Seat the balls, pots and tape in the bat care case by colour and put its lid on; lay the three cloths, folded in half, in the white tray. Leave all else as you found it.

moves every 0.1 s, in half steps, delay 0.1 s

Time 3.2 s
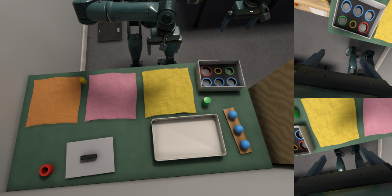C570 R516657360500600501400500492110e443613376 L599652388499600500400499493110e632605455

hold
R492496494498500500500 L497500490498500500500
R477492483494500500500 L491500475496500500500
R458484468490500499500 L484498455494500500500
R444478455488500499500 L479498439490500499500
R435474446486500499500 L476498429488500499500
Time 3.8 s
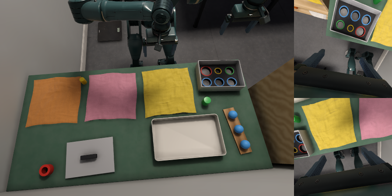C570 R510655355500600496400500492110e439612377 L597652381499600497400499493110e630602451

R433474444484500499500 L476498425488500499500
R431472444484500499500 L474498424488500499500
R431472446484500499500 L474498424488500499500
R431472446484500499500 L476498425488500499500
R435474446484500499500e457496520 L476498427488500499500
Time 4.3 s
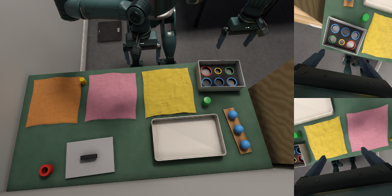C570 R492648341501598482400500492110e426612380 L591651362500599487400499493110e622594438

R433472444482500499500 L474498424486500499500e481506445
R433472446482500499500 L474498426486500499500e491522441
R433472446484500499500 L476500427488500499500e493528442
R433472444484502499500 L476498427488500499500e485522443
R433472444484502499500 L476498427488500499500e479520445
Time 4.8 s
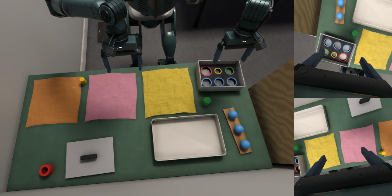C570 R474640326502595468400500492110e415612385 L584651342501597477400499492110e617596424

R433472446484500499500 L476498427488500499500e477518447
R439474451486500499500 L478498431488500499500e475514453
R446478455486500497500 L479498439488500499500
R458484466488500499500 L484498453492500500500
R471488476492500500500 L490498469494500500500
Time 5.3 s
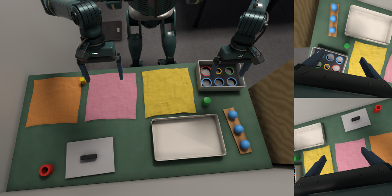C570 R458634313504590456400500492110e409613388 L579651325502595468400500492110e610600411

R485492487 L493500482
R494496496
hold
hold
L500514498504500498460
L496534494508500500460e495520478
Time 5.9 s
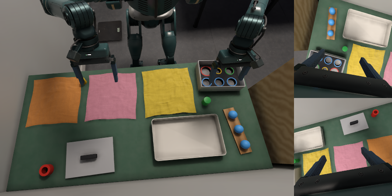C570 R455633311504589454400500492110e408614389 L577651321502594466400499492110e608600408

L491558489516500501460e498548460
L489570485520500501460e501578448
L489574487520500501500e499590446
L494550494512500501500e502564468
L500520498
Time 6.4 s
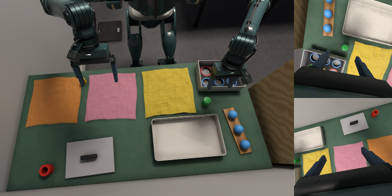C570 R455633311504589454400500492110e408614389 L575665319502598479400500492074e607614398

hold
hold
hold
R487510509504500500460
R471522520508500500460
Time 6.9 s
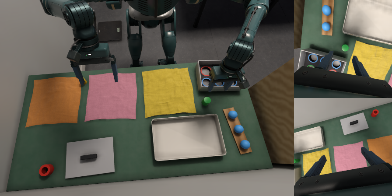C570 R455633311504589454400500492110e408614389 L575667318502598480400500492061e607618396

R452536533514500501460
R442546543518500501460
R435550549520500501461
R435550549520500503500
R435550549522500503500
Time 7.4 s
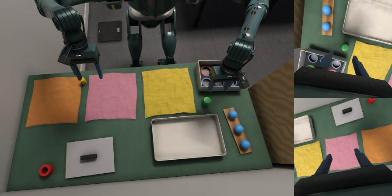C570 R443642320503594465400500492070e399619394 L575667318502598480400500492061e607618396

R435550547522500501500
R433550548522500501500
R435548549520500501500
R437548549520500503500
R437548547520500503500
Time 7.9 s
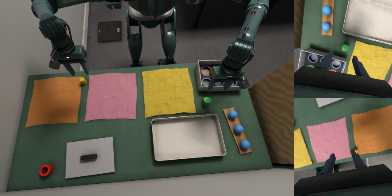C570 R424656334501599484400500492049e389626403 L575667318502598480400500492061e607618396

R440550545520500501500
R446556541520500501500
R460566528514500501500e483516527
R477576515e487516519
R492572506
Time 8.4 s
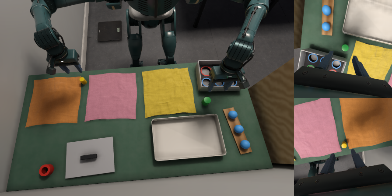C570 R412669344500600499400500492049e382632411 L575667318502598480400500492061e607618396

R498566502
R500548498
R500534498
R500516500
hold
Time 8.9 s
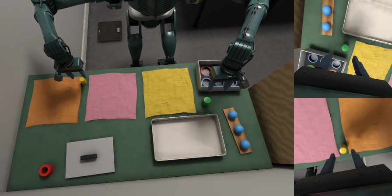C570 R411685344500600499400500492049e381636413 L575667318502598480400500492061e607618396

R502500500
hold
hold
hold
R500510500500500500492
R500520500
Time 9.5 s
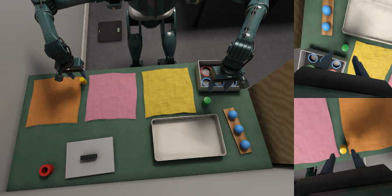C570 R411685344500600499400500492049e380637414 L575667318502598480400500492061e607618396

R500528502
R500526502
R500526502502500500500
R500526502
R502526502
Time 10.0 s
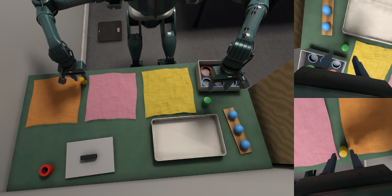C570 R411692345500600500400500492041e380638414 L575667318502598480400500492061e607618396

R502526502
R500516500
hold
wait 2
R500500500500500500496
hold
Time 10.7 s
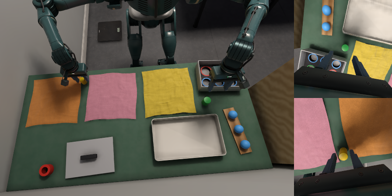C570 R411696345500600500400500492041e380639414 L575667318502598480400500492061e607618396

hold
R500500500500500500496
hold
R500500500500500500496
hold
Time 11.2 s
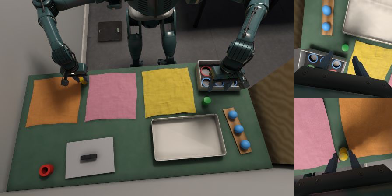C570 R411696345500600500400500492033e380639414 L575667318502598480400500492061e607618396

R500500500500500500496
hold
R500500500500500500496
hold
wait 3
R500482500
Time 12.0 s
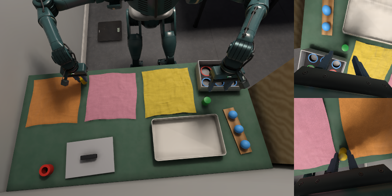C570 R411696345500600500400500492025e380639414 L575667318502598480400500492061e607618396

R500460500
R502436500
R508424502
R524432505500498502500
R544448508500494502500
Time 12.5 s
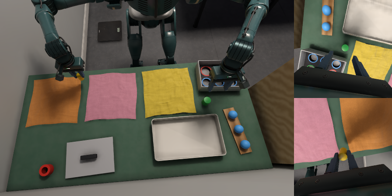C570 R412683345500600500400500492025e380637414 L575667318502598480400500492061e607618396

R565466512500492500500e513478481
R579480514500490500500
R587484515500490500500
R587486515502488500500
R587486517502488500500
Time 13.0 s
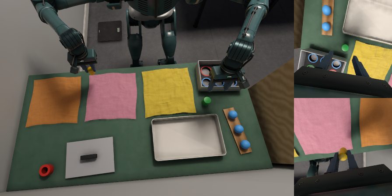C570 R431675348499600500401499484025e384632408 L575667318502598480400500492061e607618396

R587486517500490500500
R587486515500490498500
R587486515500490498500e538478460
R587486515500488500500e542474460
R585486515500490500500e544476460
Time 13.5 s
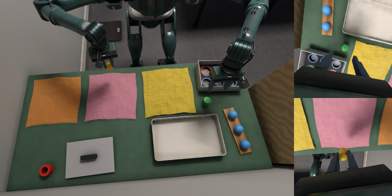C570 R454671353499600500403499475025e393628397 L575667318502598480400500492061e607618396

R577488514500490498500e544484462
R563490511500492498500e536486472
R548492509500494500500
R532494506498496500500
R516498503
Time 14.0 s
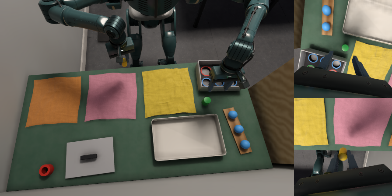C570 R471669356499600500405499468025e403623389 L575667318502598480400500492061e607618396

hold
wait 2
L500500502
L500500504 B501500500
L500500506 B503500500
L500500508 B504500500
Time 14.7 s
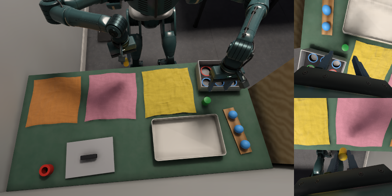C570 R472669356500600499406500467025e404623388 L575667319502598480400500492061e607618396

L497500510 B505500500
L499500514 B507500500
L499500516 B508500500
L499500516 B509500500
L497500520 B510500500
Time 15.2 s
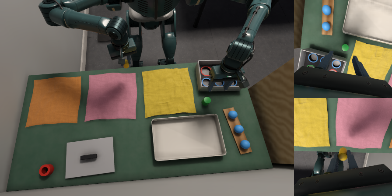C570 R472669353500600499406500467025e405623385 L575667319502598480400500492061e610617395

L499500524 B512500500
L499502524 B513500500
L499500526 B514500500
L498498528 B514500499
L498500530 B515500499
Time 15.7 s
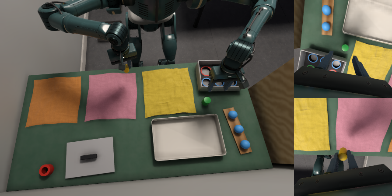C570 R473669346500600499406500467025e405623379 L575667319502598480400500492061e614616393

L498502532 B516500500
L498500532 B517500500
L498500532 B517500500
L496500534 B517500500
L498500534e517506517 B517500500
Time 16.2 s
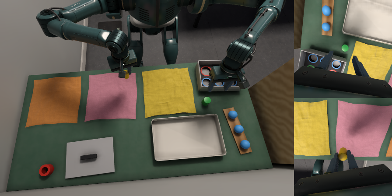C570 R473669338500600499406500467025e406623370 L575667318502598480400500493061e619615389

L498500536 B518500500
L498502534 B518500500
L496500534 B517500500
L498500534 B517500499
L498500534 B517500499
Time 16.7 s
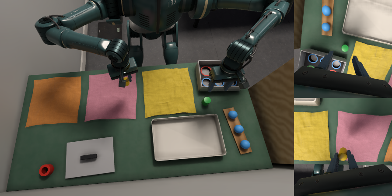C570 R474669329500600499406500467025e406623361 L575667318502598480400500493061e624616385

L498500532 B517500500
L498500530 B515500500
L498500530 B515500500
L498500530 B514500500
L497502526 B514500500
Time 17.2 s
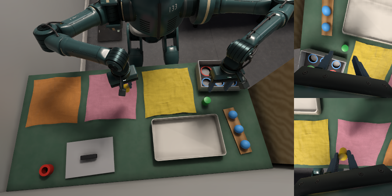C570 R474668321500600499405500467025e407623353 L575667318502598480400500493061e628616381

L499500524e510508509 B513500500
L499498522 B512500500
L499500520 B510500500
L499500518 B509500500
L499500516 B508500500
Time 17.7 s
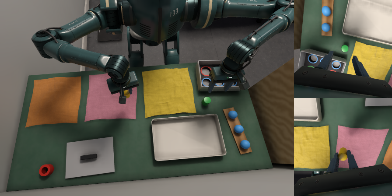C570 R475669314500600499406500467025e407623346 L575667318502598480400500493061e631617377

L499500514 B507500500
L499500512 B506500500
L500500508 B504500500
L500500504 B503500500
hold
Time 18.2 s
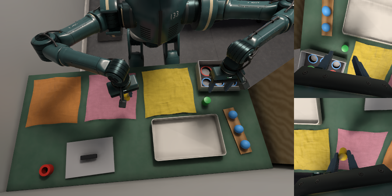C570 R475669311500600499406500467025e407623343 L575667318502598480400500493061e632617376

L500500502
hold
hold
hold
L498512498504500500495
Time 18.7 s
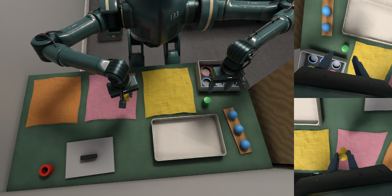C570 R475669310500600499406500467025e407623343 L575667318502598480400500493061e632617376

L496524496506500500500e492494492
L496540494510500501500e487490485
L495548490514500501500e483488479
L495554490516500501500e479488475
L495552490514500501500e477488475
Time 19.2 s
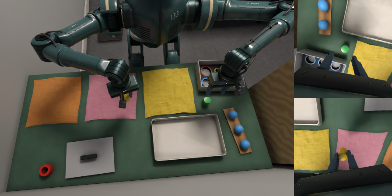C570 R475668310500600499406500467025e408623343 L574675316501599488400500493056e630615372

L494546492512500501500e479490477
L496540494512498503500e483498477
L496530494508500502500
L498520496506500500500
hold
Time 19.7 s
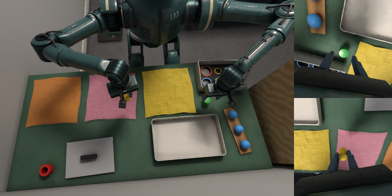C570 R475668310500600499406500467025e408623343 L573686314500600499400500492056e625614366

L500502500
hold
hold
L500508500500500500495
L498516500e496496498
L498522502e494492498
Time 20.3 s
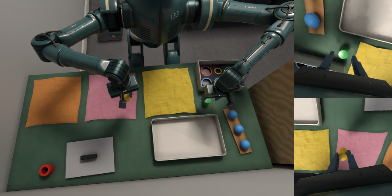C570 R475669310500600499406500467025e407623343 L573688314500600500400500492051e624615365

L498522502e494492498
L500522502
L500522502
L498522502
L498520502
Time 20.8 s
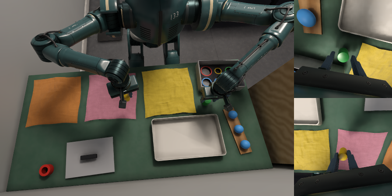C570 R475669310500600499405500467025e407623343 L572694315500600500400500492051e623614364

L500512500
hold
L500500500
hold
L500500500498500500496
L500500500
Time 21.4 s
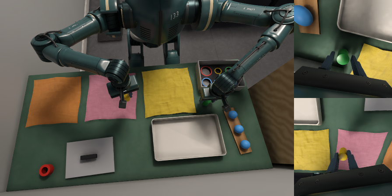C570 R475669310500600499406500467025e408623343 L572696315500600500400500492051e623615363

L500500500500500500496
hold
L500500500500500500496
hold
L500500500500500500496
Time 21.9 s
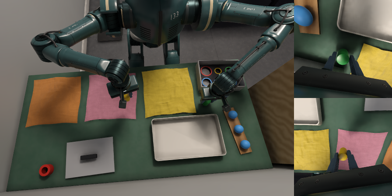C570 R475669310500600499406500467025e408623343 L572696315500600500400500492040e623615363

hold
L500500500500500500496
hold
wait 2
L500484500
L500466500
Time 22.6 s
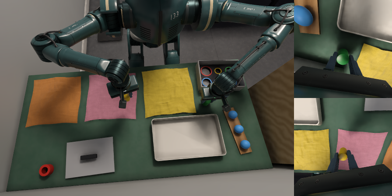C570 R475669310500600499406500467025e408623343 L572696315500600500400500492035e623615363

L500444500
L500430502
L506430506
L511438515
L525458527
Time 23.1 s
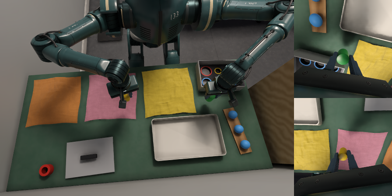C570 R475669310500600499406500467025e408623343 L573681316500600499400500492035e623609368

L534474540502502500500
L545490551502504500500e545524555
L549496557
L551500559500502500500
L551500559500502500500
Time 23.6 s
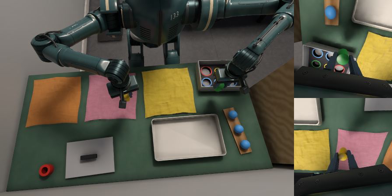C570 R475669310500600499406500467025e407623343 L583676328500600500400500494035e633612381

L551502559502504500500
L553502559
L553500561
L551500559502502498500
L551500559502504498500
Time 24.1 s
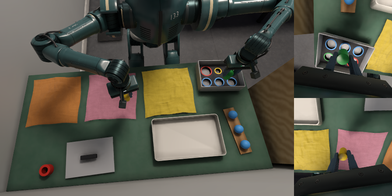C570 R475669310500600499406500467025e407623343 L596676343499600500400499497035e643626400

L551502559
L549508557500502500500
L543516548
L528528532502502498500
L513534515e495532520
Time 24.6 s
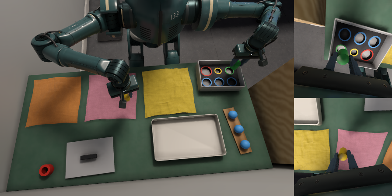C570 R475669310500600499406500467025e407623343 L608678357499600499400499499035e645650415

L504532504e497514514
L502526500e499508514
hold
L500504500
hold
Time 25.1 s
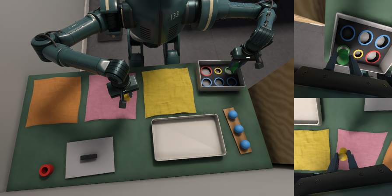C570 R475669310500600499406500467025e407623343 L609685358500600500400500500035e644655419

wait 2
L500502498
L500506498
L500508500
L500510502
L500512500
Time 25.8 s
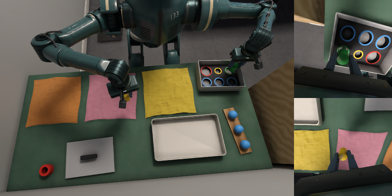C570 R475669310500600499406500467025e408623343 L609686358500600500400500500035e644655419

L500512500
L498512500
L498512500
L500512500
L500512500
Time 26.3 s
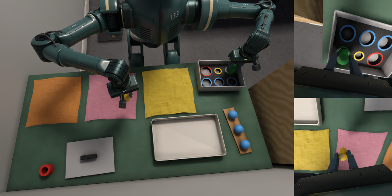C570 R475669310500600499406500467025e408623343 L609689358500600500400500499035e644656420

L500512500
L500512500
L500512500
L500512500
L500510500
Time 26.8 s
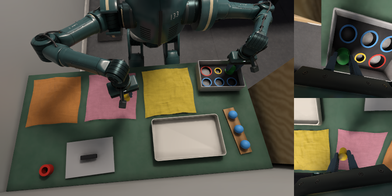C570 R475669310500600499406500467025e407623343 L609692358500600500400500499035e643658421

L500510500
L500512500
L500512500
L500510500
L500500500
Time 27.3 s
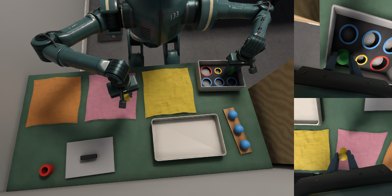C570 R475669310500600499406500467025e408623343 L609695358500600500400500500035e643659421

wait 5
L500500500500500500510
L500500500500500500508
hold
hold
hold
L500492500
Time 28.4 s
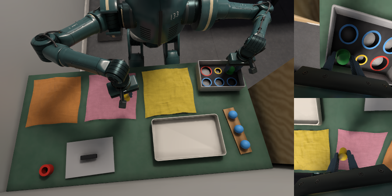C570 R475669310500600499406500467025e408623343 L609695358500600500400500500043e643659421

L500482500
L500470500
L500460500500500500517
L498454496496500502500
L495454488492500502500
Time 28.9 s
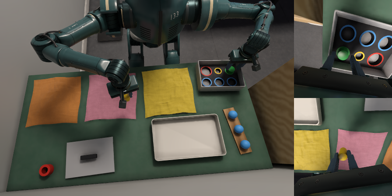C570 R475669310500600499406500467025e408623343 L609689358500600500400500499046e644657420

L493454482486500499500
L491454477484500499500
L491460479484500501500
L493466482486500501500
L495474486490500499500
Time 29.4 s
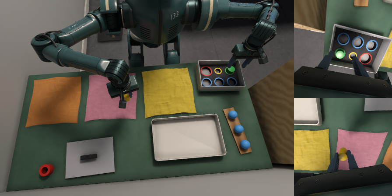C570 R475669310500600499406500467025e408623343 L607677353499599487400499499060e645653417

L497482490492500500500
L498490494
hold
hold
hold
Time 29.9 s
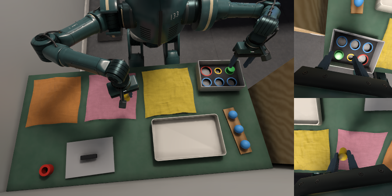C570 R475669310500600499406500467025e408623343 L606673351500599483400500500060e645652416

B500500502
B501502512
B501504527
B502506545
B503508558
B503510568
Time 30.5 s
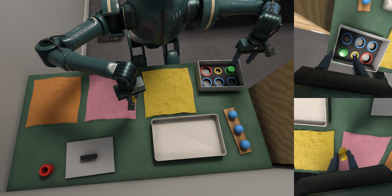C570 R484669308500600499408500461025e414623335 L612673358501599483400500493060e646652425

B503510570
B503510569
B503509561
L500500500 B503507550
B502505536
